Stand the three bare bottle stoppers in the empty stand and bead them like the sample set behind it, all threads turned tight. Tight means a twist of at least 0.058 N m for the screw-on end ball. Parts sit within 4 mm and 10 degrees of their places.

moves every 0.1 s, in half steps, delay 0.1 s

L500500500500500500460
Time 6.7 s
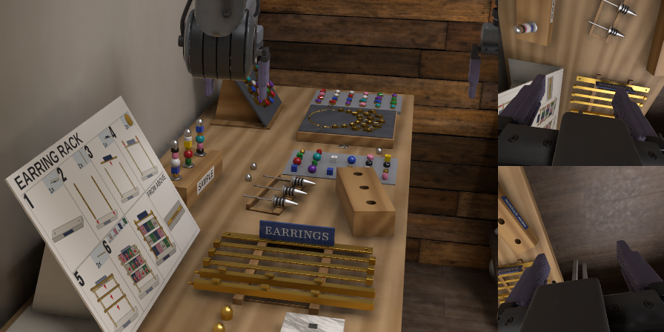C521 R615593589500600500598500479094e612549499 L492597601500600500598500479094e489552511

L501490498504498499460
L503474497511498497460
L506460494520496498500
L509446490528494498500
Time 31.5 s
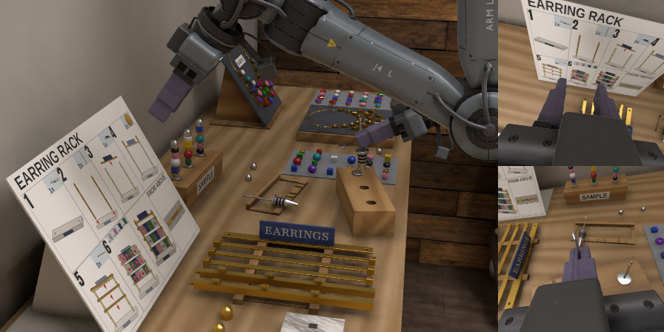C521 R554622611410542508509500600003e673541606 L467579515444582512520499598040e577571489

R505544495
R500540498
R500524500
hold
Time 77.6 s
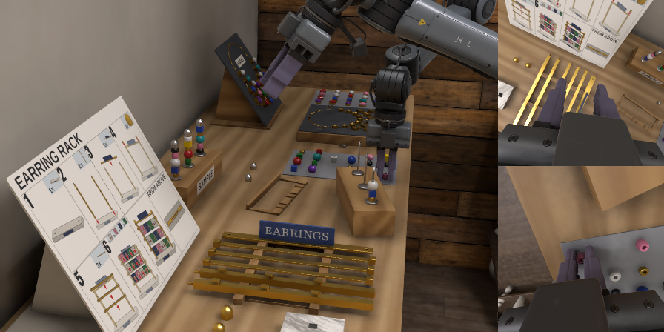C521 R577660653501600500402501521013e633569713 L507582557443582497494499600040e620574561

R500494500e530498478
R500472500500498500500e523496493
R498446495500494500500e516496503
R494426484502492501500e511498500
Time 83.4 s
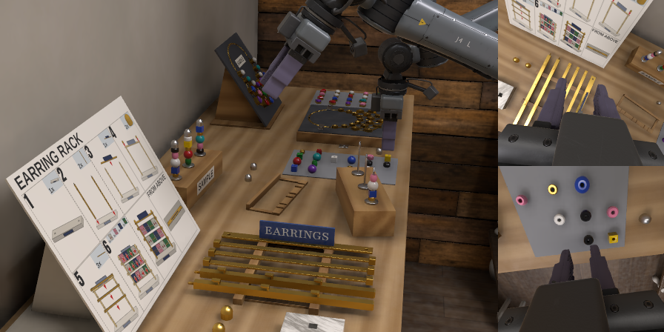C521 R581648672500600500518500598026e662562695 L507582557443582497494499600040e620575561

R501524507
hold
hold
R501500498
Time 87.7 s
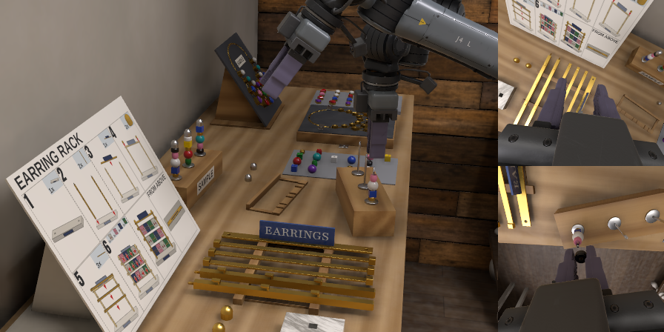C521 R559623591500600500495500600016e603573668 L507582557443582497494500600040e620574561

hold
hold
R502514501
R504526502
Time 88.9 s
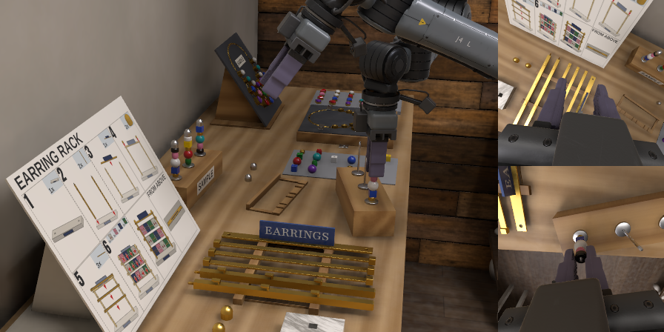C521 R560632591500600500495500600020e606573667 L507582557443582497494499600040e620574561

hold
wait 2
R499476502
R497454512500502500500
R487458544500506500500
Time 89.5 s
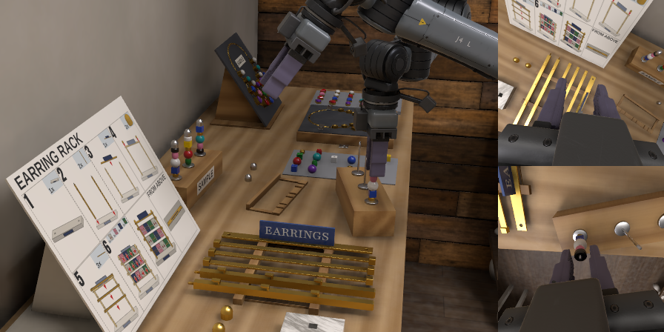C521 R560630591500600500495500600025e606573667 L507582557443582497494499600040e620574561

R479474576500508500500
R475488594500508500500
R476496599500508500500
R475500600500508500500
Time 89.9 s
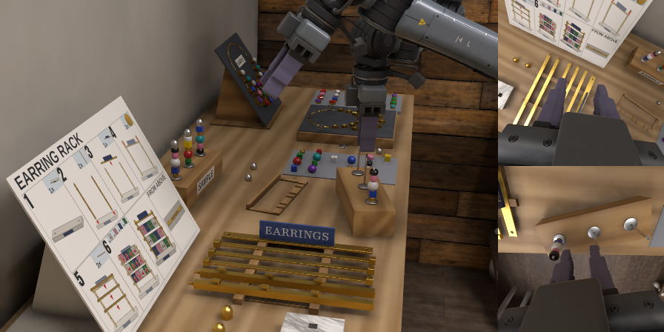C521 R556623606500600500501500600025e606574679 L507582557443582497494499600040e620574561

R473502600501508498500
R474504598501508498500
R475508596502508501500
R475518596502510501500
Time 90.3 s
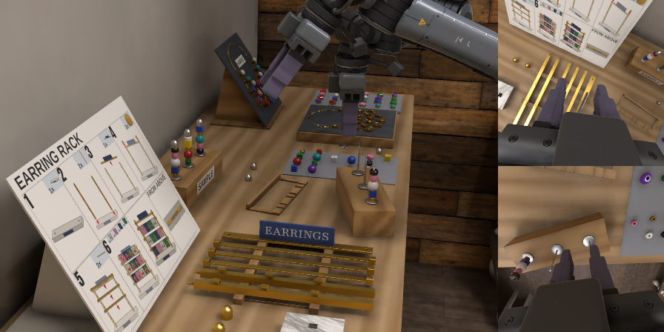C521 R550623628501600499507501600025e613575690 L507582557443582497494499600040e620574561

R475530594500510500500
R476542588500508500500
R478552584502508501500
R477560580502508501500
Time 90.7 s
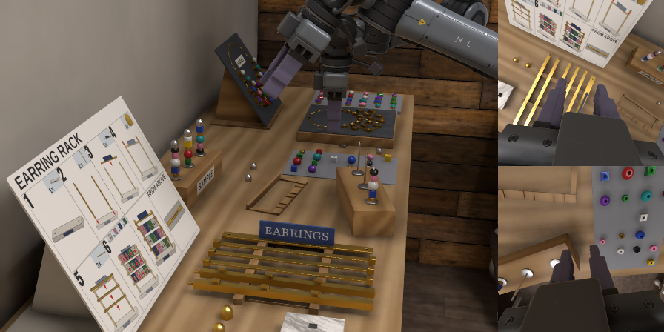C521 R545630649501600499514501599025e622575693 L507582557443582497494499600040e620574561

R479564576502508501500
R482566571501506503500
R483564562499504502500
R490554542500504500500
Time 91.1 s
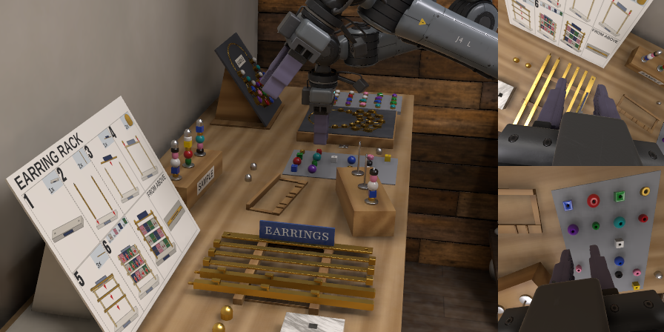C521 R540644666500600500519500598025e626575686 L507582557443582497494499600040e620574561

R494540519
R498522505
hold
hold
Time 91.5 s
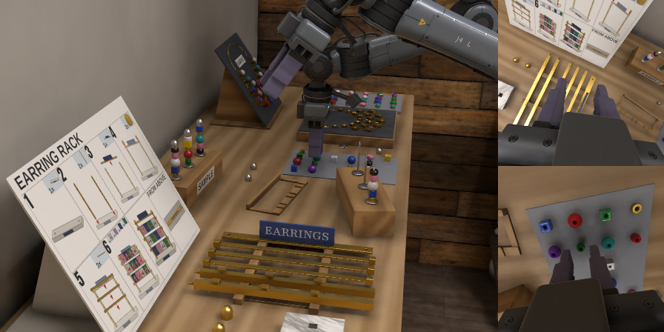C521 R538653672500600500521500598025e625575682 L507582557443582497494499600040e620574561

hold
R498514499
R497530501
R497532501
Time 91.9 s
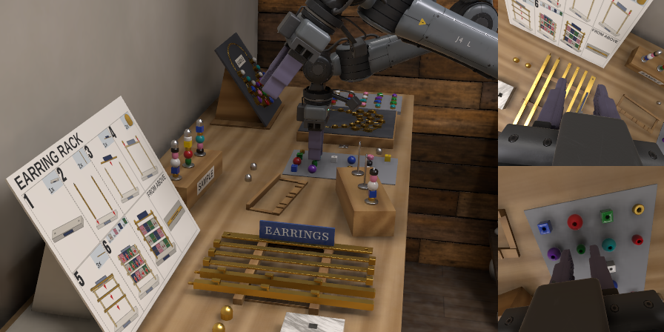C521 R538655672500600500521500598025e624575682 L507582557443582497494499600040e620574561

R498526499
R500514500
R500504500
hold
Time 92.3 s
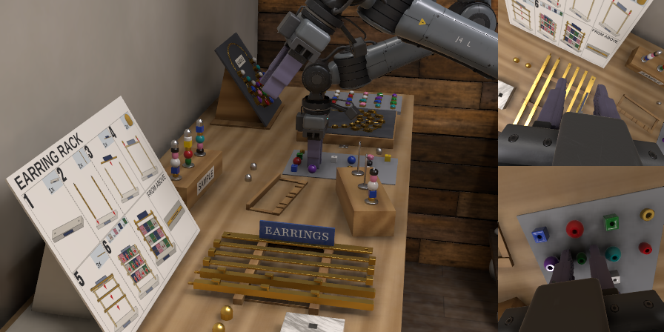C521 R538660672500600500521500598025e623575680 L507582557443582497494499600040e620574561

R500500500500500500484
hold
hold
hold
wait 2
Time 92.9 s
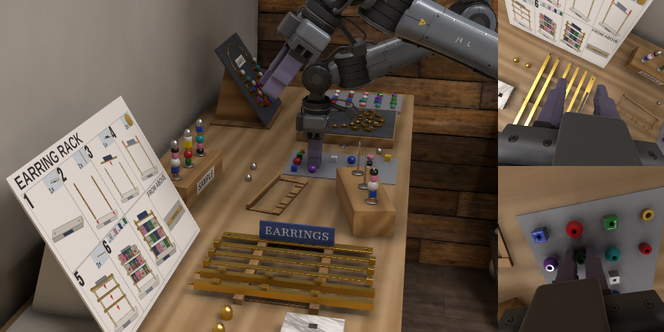C521 R538660672500600500521500598013e623575680 L507582557443582497494499600040e620574561

hold
R500500500500500500496
R500500500500500500504
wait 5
R501476498500498500500
R502452495500496500500
R507436479500494500500
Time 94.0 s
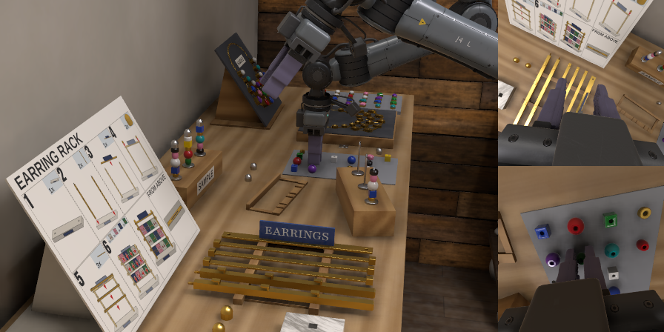C521 R538656672500600500520500598013e623575680 L507582557443582497494499600040e620574561

R514428460500492500500
R518426445500490500500
R519430438501490498500
R519432434501490498500
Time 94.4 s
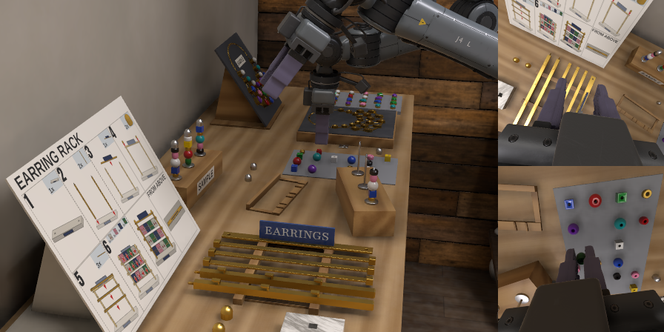C521 R541640662499600500514500599013e627575687 L507582557443582497494499600040e620574561

R520434430498490499500
R525442426498492499500
R527452420498492499500
R527464416500490500500
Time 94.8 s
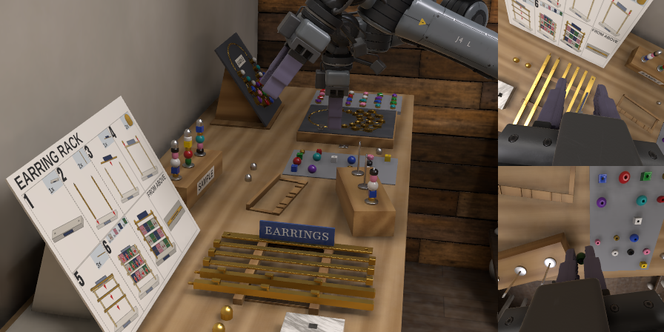C521 R547626646500600500507500600013e622575695 L507582557443582497494499600040e620574561

R527476409500490500500
R528488407498490499500
R529494406498490499500
R529498410500492500500
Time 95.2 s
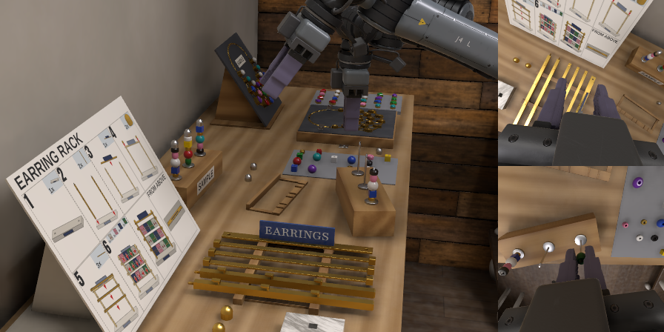C521 R553622626500600500499500600013e614575693 L507582557443582497494500600040e620574561

R526500417
R518506440498498499500
R512512464498498499500
R505510485
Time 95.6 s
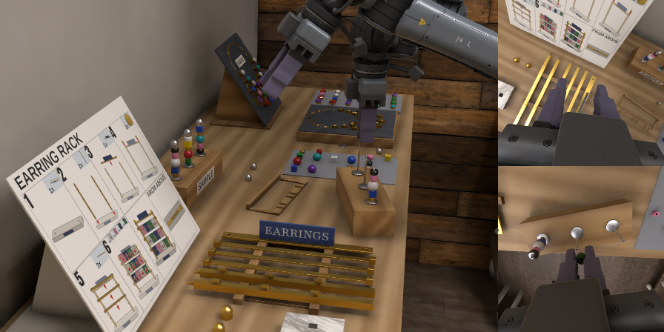C521 R558623611500600500496500600013e609575684 L507582557443582497494500600040e620574561

R502502496
hold
hold
R500514500
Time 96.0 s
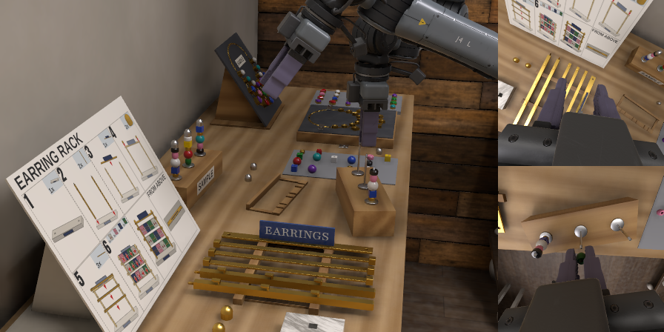C521 R558623609500600500496500600013e609575683 L507582557443582497494499600040e620574561

R500528500
R500526500
R500524500
R500536500
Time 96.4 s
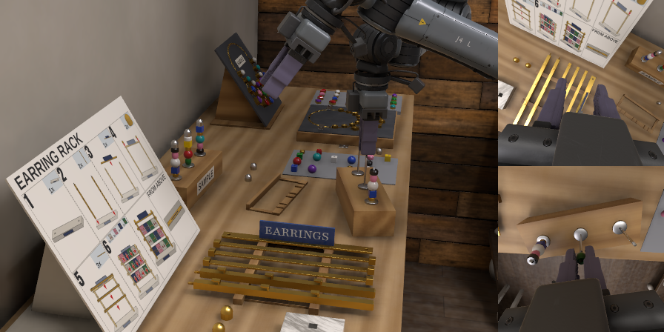C521 R558628609500600500495500600013e610575682 L507582557443582497494499600040e620574561

R500552500
R500554500
R500550500
R500544500
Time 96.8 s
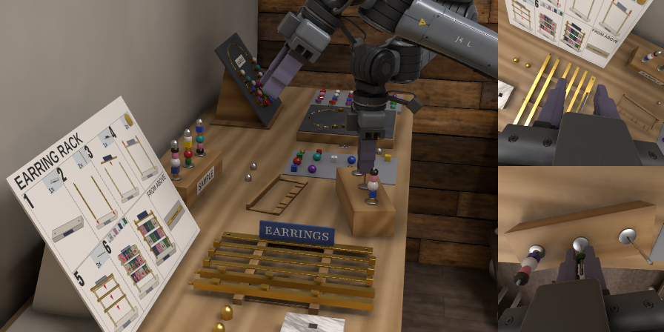C521 R558639609500600500496500600013e613575680 L507582557443582497494499600040e620574561

R500534500500500500510
R500518500
hold
R500500500
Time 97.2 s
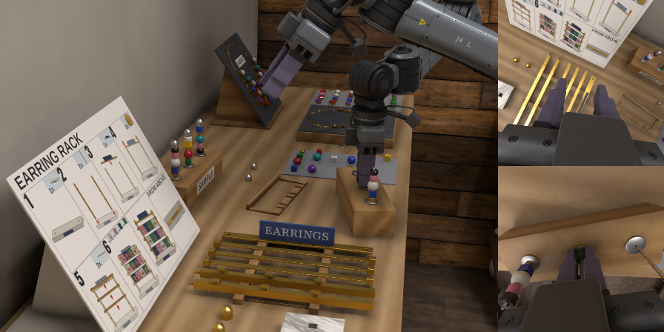C521 R558645609500600500496500600014e614575677 L507582557443582497494499600040e620574561

hold
hold
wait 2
R500476500
R500448500500502500500
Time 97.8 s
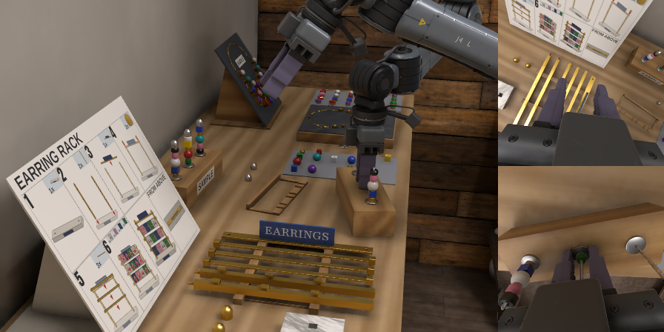C521 R558645609500600500496500600023e614575677 L507582557443582497494499600040e620574561

R499424502500506500500
R495412506500508500507
R483426532500508500500
R472452562500508500500
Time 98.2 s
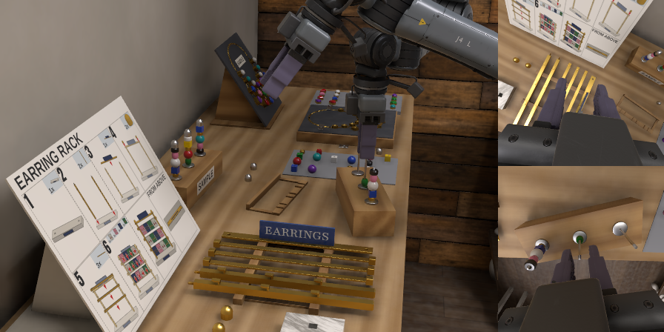C521 R557628611500600499500501600023e611575682 L507582557443582497494499600040e620574561

R462478584501508498500
R459496591501508498500
R457508590500508500500
R458516593502508501500
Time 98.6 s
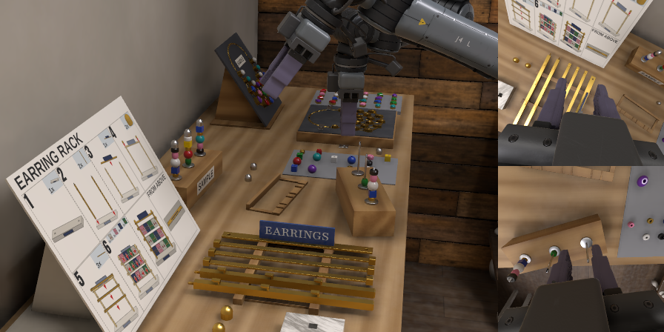C521 R549623629500600499506501600030e613575690 L507582557443582497494499600040e620574561

R457524590502510501500
R459534587502508501500
R464546580500508500500
R463552578500508500500
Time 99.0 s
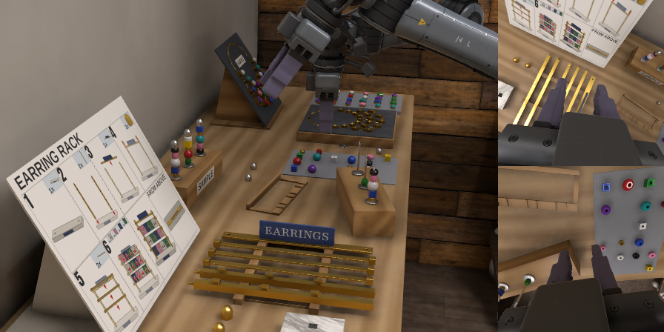C521 R540630649500600500513500599030e618575691 L507582557443582497494499600040e620574561

R464556576502508501500
R464558576502508501500
R465560572500508500500
R469556565
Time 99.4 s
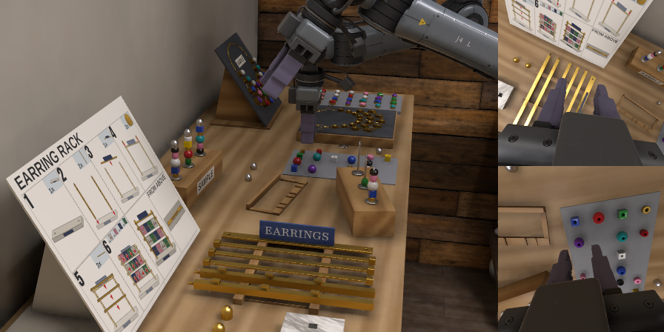C521 R532643666501600500519500598030e619575685 L507582557443582497494499600040e620574561

R479548543501502503500
R491538520
R498522505
hold
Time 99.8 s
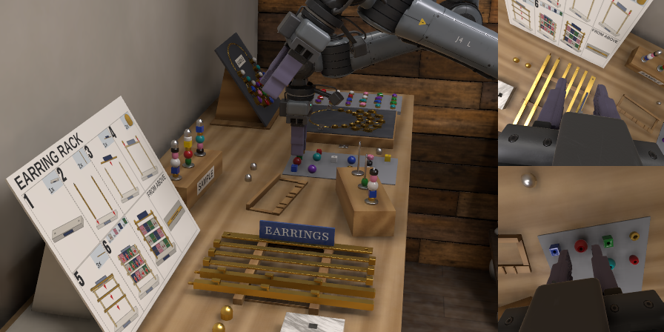C521 R528653674500600500520500598030e615575681 L507582557443582497494499600040e620574561

hold
hold
R500514500
R498528499
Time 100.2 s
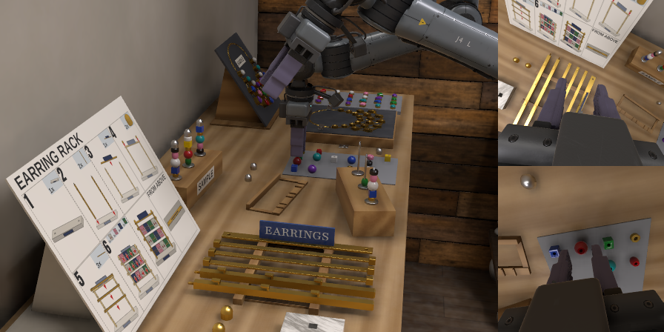C521 R528653674500600500520500598030e615575681 L507582557443582497494499600040e620574561

R498530499
R500524500
R500514500
hold
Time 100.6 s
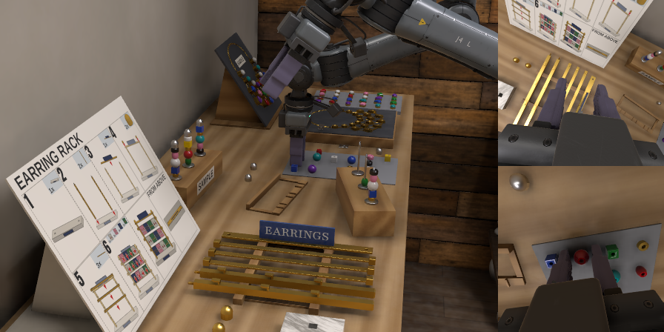C521 R528659674500600500521500598030e613575680 L507582557443582497494499600040e620574561

R500500500
R500500500500500500484
hold
R500500500
hold
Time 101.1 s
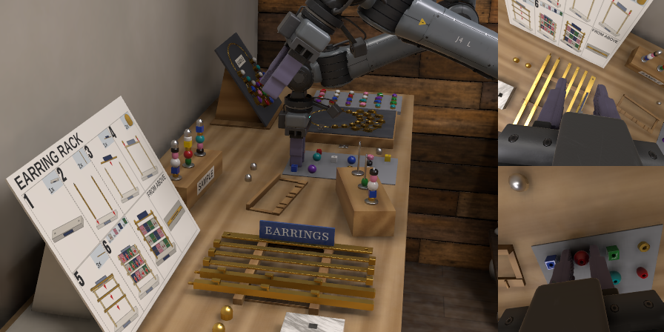C521 R528659674500600500521500598020e613575680 L507582557443582497494499600040e620574561

hold
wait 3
R501476498
R502450495500498500500
R513436475500494500500
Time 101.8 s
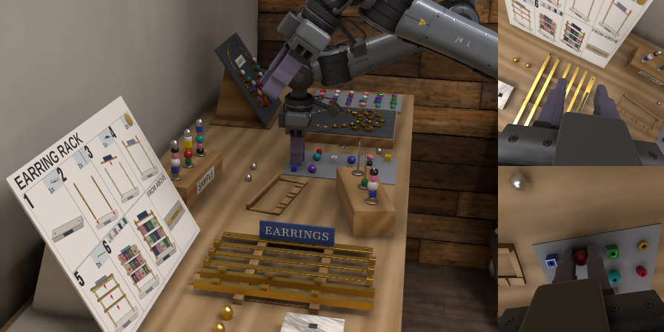C521 R528657674500600500521500598019e614575680 L507582557443582497494499600040e620574561

R523430453500492500500
R529430436501490498500
R532434429501490498500
R533436427498490499500
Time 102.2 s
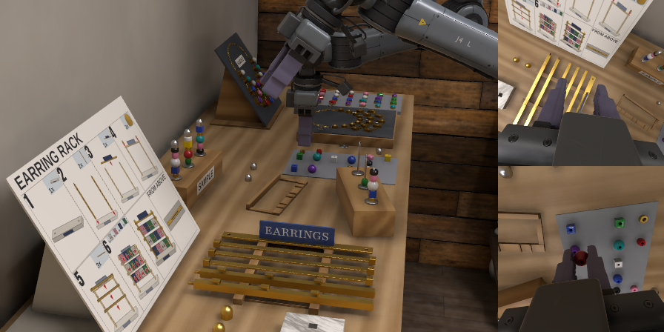C521 R532642665500600500515500599019e619575685 L507582557443582497494499600040e620574561

R535438426498490499500
R536444424500490500500
R535450422500490500500
R538462416499492497500
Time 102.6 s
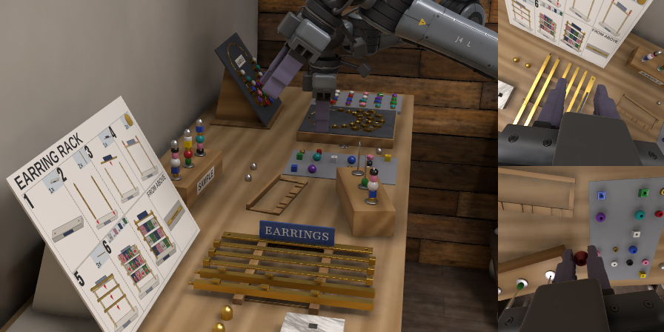C521 R540628648499600500507500600019e619575692 L507582557443582497494499600040e620574561

R540472411499492497500e469500497
R541482409500490500500
R543492410500490500500
R543498410498492499500
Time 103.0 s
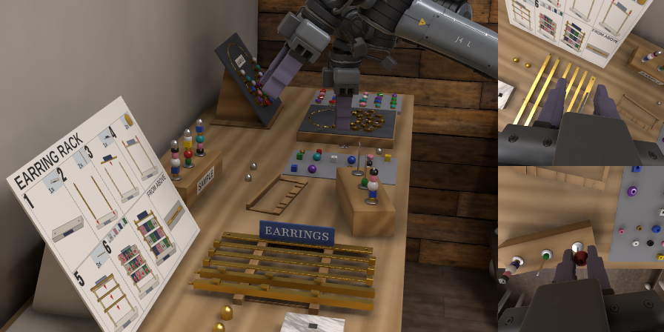C521 R549622629500600501500499600019e612575692 L507582557443582497494500600040e620574561

R539500417498494499500
R528506438
R516510463
R507508484
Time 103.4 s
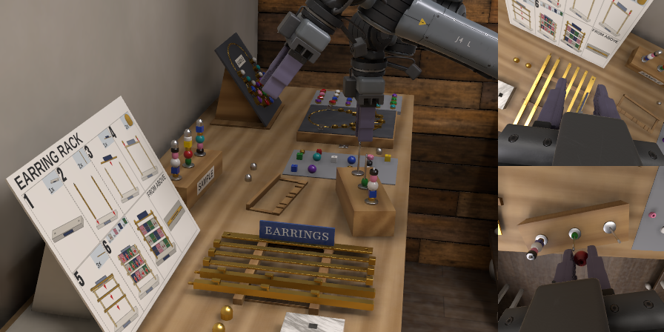C521 R557622612500600500496500600019e608575684 L507582557443582497494500600040e620574561

hold
R500502500
hold
R500502500
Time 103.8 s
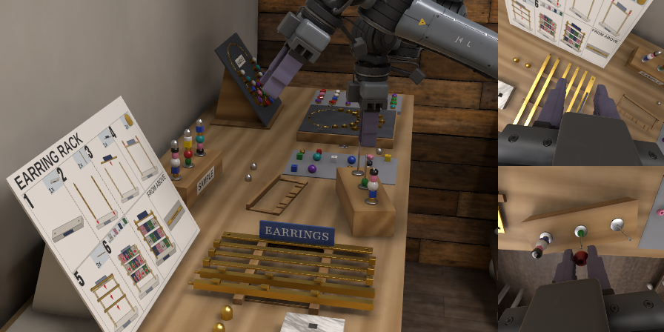C521 R558623609500600500496500600019e608575683 L507582557443582497494499600040e620574561

R500512500
R500524500
R500526500
R500522500
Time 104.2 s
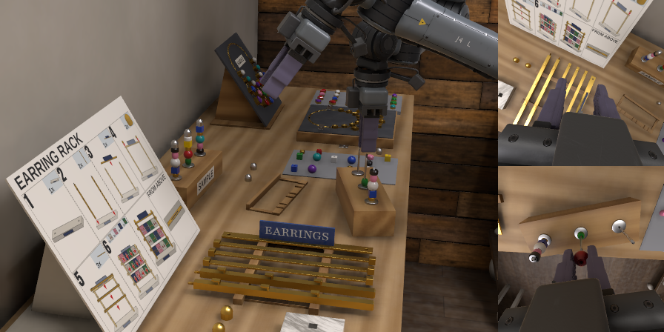C521 R558627609500600500496500600019e609575682 L507582557443582497494499600040e620574561

R500530500
R502542501
R500544500
R500540500
